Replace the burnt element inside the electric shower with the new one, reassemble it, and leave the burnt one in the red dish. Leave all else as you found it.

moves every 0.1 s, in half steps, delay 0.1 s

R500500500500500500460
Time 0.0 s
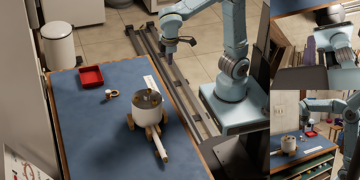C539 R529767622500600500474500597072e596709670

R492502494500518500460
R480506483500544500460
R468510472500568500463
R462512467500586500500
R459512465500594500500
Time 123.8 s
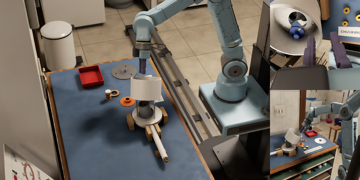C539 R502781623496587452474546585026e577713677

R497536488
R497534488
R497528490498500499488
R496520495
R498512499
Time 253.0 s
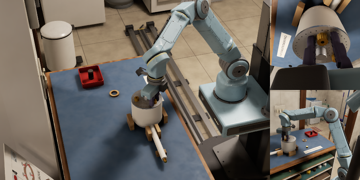C539 R514790592500600500461500408026e556725661

R492500494500418500474
R495500496500458500500
R498500499500488500500
hold
hold
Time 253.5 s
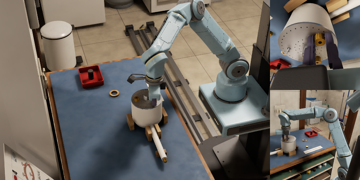C539 R513790591500600500498500400017e553727661

hold
hold
hold
R503500500500544500500
R504500498500586500500
R505502496500600500500
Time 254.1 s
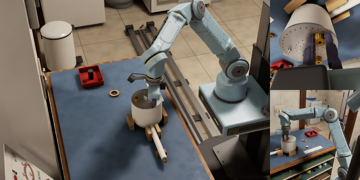C539 R513790591500600500476500403016e555726660

R505500496500604500500
R504500495500602500500e514494491
R502500494500602500500
R502500494499602502500
R500502493499604502500
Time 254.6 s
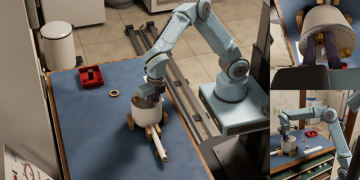C539 R514790589501600500406501465016e559724656

R499500492500602500500
R497500493500604500500
R497500493499604502500
R495500494500606500500
R494500495500608500500
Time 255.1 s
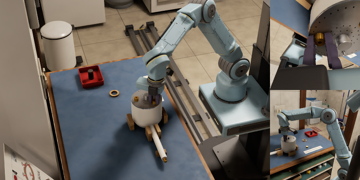C539 R514790588500600500419500559016e563723651

R492500497500608500500
R492500497500608500500
R491500499500608500500
R493500500500606500500
R493500503500608500500
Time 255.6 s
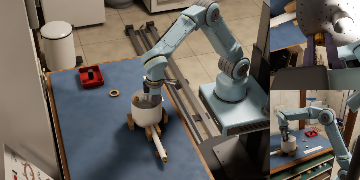C539 R513790587500600500508500600016e566723647

R493500503500606500500e507498493
R494500505500606500500
R495500506498606499500
R495500506499608502500
R498500506500608500500
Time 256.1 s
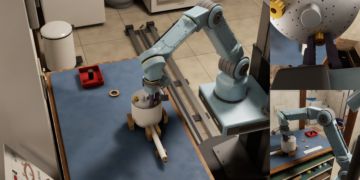C539 R511790588500600500588500547016e569723644

R500500507500608500500
R501500508499606502500
R503500507500608500500
R503500507500594500510
R502500504500554500500
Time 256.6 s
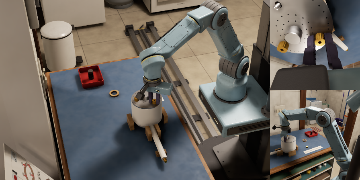C539 R511790590500600500587500451016e573722641

hold
hold
R498500499499486502500
R492500497499448502500
R489500495500414500500
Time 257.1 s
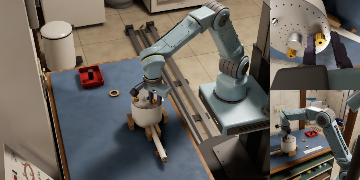C539 R511790590500600500584500445027e573722641

R491500491500398500500
R497500490500396500500
R501500491502394501500
R503500490502394501500
R505500489500394500500e482504514
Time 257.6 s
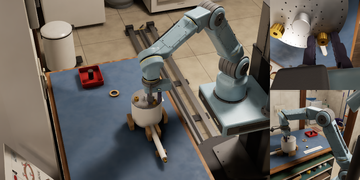C539 R510790588500600500592500538027e568724643

R509500491500394500500e482504514
R509500494500394500500e488502513
R512500494502392501500e489500512
R511500495502394501500
R510500500500396500500
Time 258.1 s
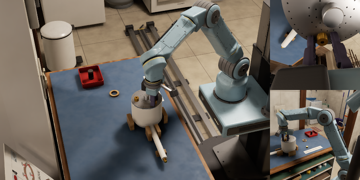C539 R512790586500600500518500598027e565724647

R510500503500394500500
R512500504500394500500
R511500505502392501500
R509500509502394501500
R507500510500394500500
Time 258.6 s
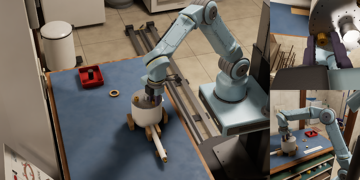C539 R515790587500600500426500568027e563723652

R505500511500394500500
R502500511500392500500
R502500511500394500500
R499500512500400500500
R496500509500400500500e479506522
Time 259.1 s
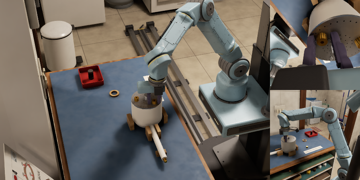C539 R516790590500600500403500475027e560723657

R493502510502398501500
R491502509500398500500
R491500506500398500500
R489500502500400500500
R491500496500400500500
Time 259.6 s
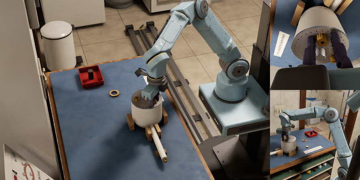C539 R514790592500600500465500406027e554726661

R492500494500418500473
R495500496500458500500
R498500499500488500500
hold
hold
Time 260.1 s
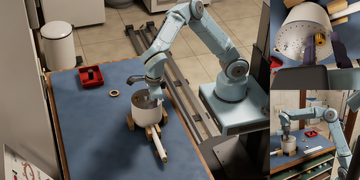C539 R512790591500600500512500401027e552727662

hold
hold
hold
hold
hold
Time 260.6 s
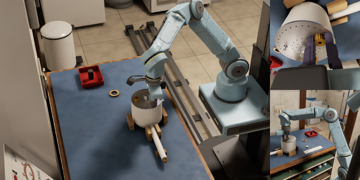C539 R512790591500600500512500401017e552727662

hold
hold
R503500500500544500500
R506500499500586500500
R507500497500602500500
R505500496500602500500e515494489
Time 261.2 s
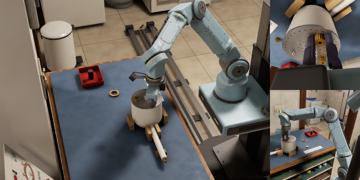C539 R513790591500600500462500408016e555726660

R505500496500602500500
R504500495500604500500
R503500492500604500500
R500500493500602500500
R500500493499602502500
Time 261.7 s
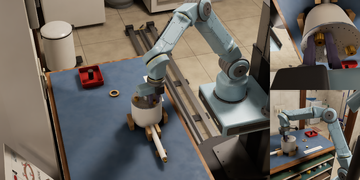C539 R515790589501600500402501480016e559724656

R500500493499604502500
R497500493499608502500
R495500494500606500500
R495500494500606500500
R494500495499608502500
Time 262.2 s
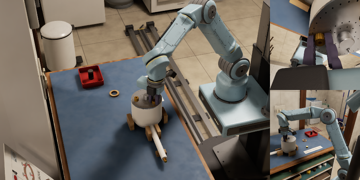C539 R514790587501600500430500571016e563723651

R492500497499608502500
R491500499500606500500
R493500500500606500500e505500489
R492500501500608500500
R493500503500608500500
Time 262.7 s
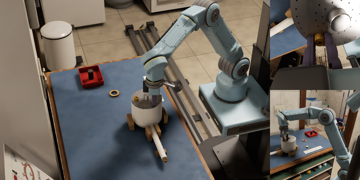C539 R512790587500600500523500597016e566723647

R493500503500608500500
R494498505500606500500
R495498506499606502500
R497498508499606502500
R498498506500608500500
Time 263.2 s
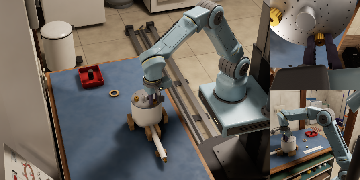C539 R511790588500600500595500531017e569723643

R500500507500608500500
R501500508499606502500
R503498507500596500500
R500500503500556500500
hold
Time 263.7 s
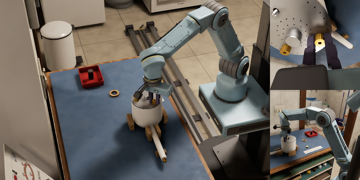C539 R511790590500600500587500451016e573723641

hold
R498500499500502500510
hold
R500500500
hold
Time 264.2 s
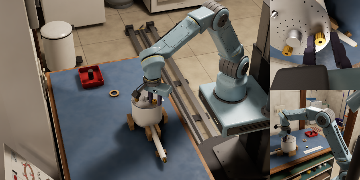C539 R511790590500600500586500450026e573723641

hold
hold
R496480502
R494460508500494500500
R493456527499464502500
R494464545500432500500
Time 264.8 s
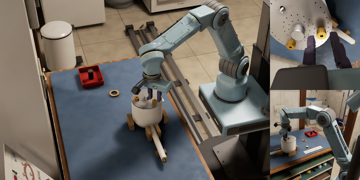C539 R510784592500600500591500460026e573721643

R496480556500414500500
R496496556500410500500
R497500559500408500500
R497500559500410500500
R497500559502408501500
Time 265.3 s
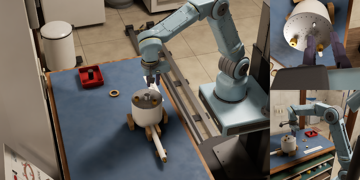C539 R509781608500600499591500541026e575717655

R496500556502410501500
R496500556503410500500
R495508558501410498500
R495518558500410500500
R495534561500412500500
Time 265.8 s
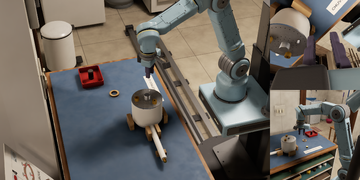C539 R508783624500600500529500596026e577714664

R496566556502424501500
R496594549502440501500
R497604538500460500500e469510512
R498592526500478500500
R499572519500486500500
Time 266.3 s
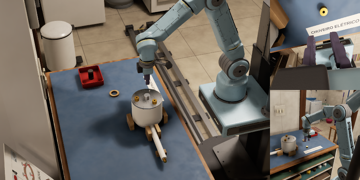C539 R507806636500600500480500598026e572716668

R499548512500490500500
R499522504
hold
hold
hold
R487516498
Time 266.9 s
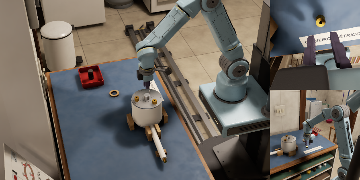C539 R507812637500600500475500597026e569717668

R476534495
R481542496
R493536500500500500496
R498524503
R498512506
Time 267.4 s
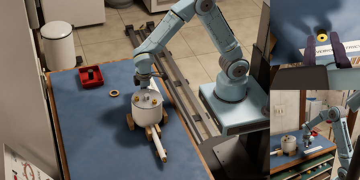C539 R503821637501600500476500597024e562721666

R498504506
hold
hold
R502500501502500501478
hold
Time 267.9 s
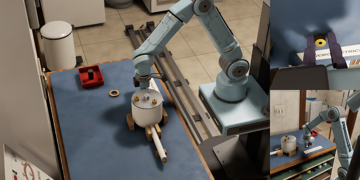C539 R503822638500600500476500597020e562721666

hold
hold
hold
hold
R501470498
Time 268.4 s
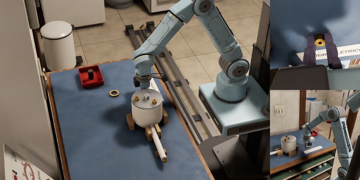C539 R503822638500600500476500597016e562721666

R500440497500492500500
R501420491500460500500
R503412485500426500500
R505412484500412500500
R503418482500410500500
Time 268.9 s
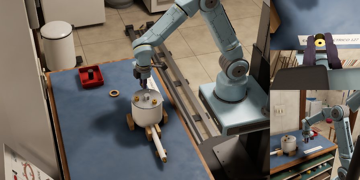C539 R504803636499600500441500581016e570716670

R502424480500408500500
R506430477500408500500
R507436470501402498500
R508452461501398498500
R510472453500394500500
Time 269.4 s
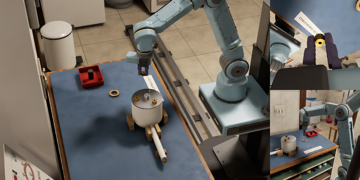C539 R505784629500600500400500506016e573715671

R510488445500390500500
R509500443500392500500
R511506441500396500500
R513506445500404500500
R509506457500426500500
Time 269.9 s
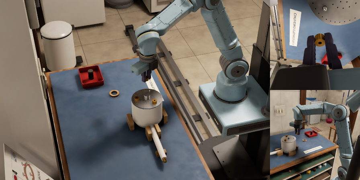C539 R508782614500600500442500418016e567718668

R505506472498450499500
R503504485498474499500
R501500496500492500500
hold
hold
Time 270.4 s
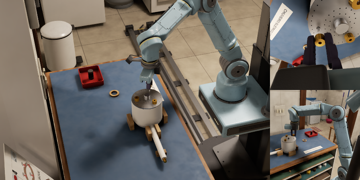C539 R509783608500600500471500404016e565719667

R500512500
R502524501
R502524501
R500516500
R500514500
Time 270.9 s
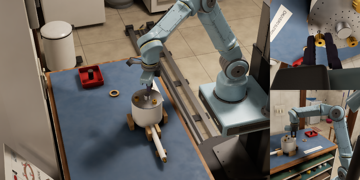C539 R509787608500600500471500404016e564719667

R500514500
R500510500
hold
hold
R501502498500542500500
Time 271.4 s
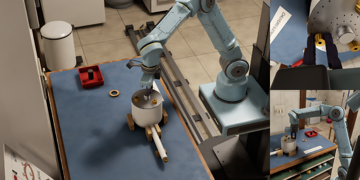C539 R509789608500600500471500404016e564719667

R501502498500586500500
R502502497500602500500
R501502496500602500500
R501502496500602500500
R499502494500602500500
